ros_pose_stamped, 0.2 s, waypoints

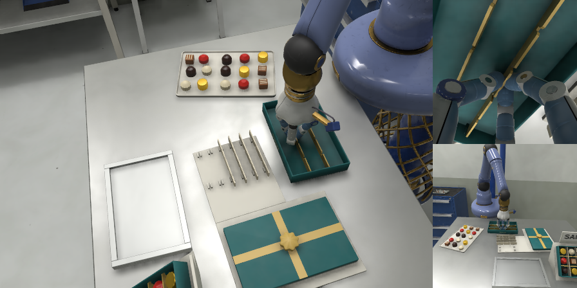R 382 225 922, -3 -1 -100, 99 11 -3, 0, tips 0 -9 146, 5 4 146, -6 4 146. Camera 581 743 1657, -2 -58 -82, -99 12 -6
pose: {position: {x: 0.3820, y: 0.2246, z: 0.9216}, orientation: {x: -0.667, y: -0.745, z: 0.014, w: 0.006}}
gripper: {position: 0.0000}
thumb: {thumb_x: 0.0000, thumb_y: -0.0093, thumb_z: 0.1461}
index: {index_x: 0.0055, index_y: 0.0040, index_z: 0.1457}
middle: {middle_x: -0.0057, middle_y: 0.0040, middle_z: 0.1460}

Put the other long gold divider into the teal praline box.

pose: {position: {x: 0.3820, y: 0.2247, z: 0.9217}, orientation: {x: -0.667, y: -0.745, z: 0.014, w: 0.006}}
thumb: {thumb_x: 0.0000, thumb_y: -0.0105, thumb_z: 0.1462}
index: {index_x: 0.0068, index_y: 0.0041, index_z: 0.1459}
middle: {middle_x: -0.0068, middle_y: 0.0041, middle_z: 0.1461}
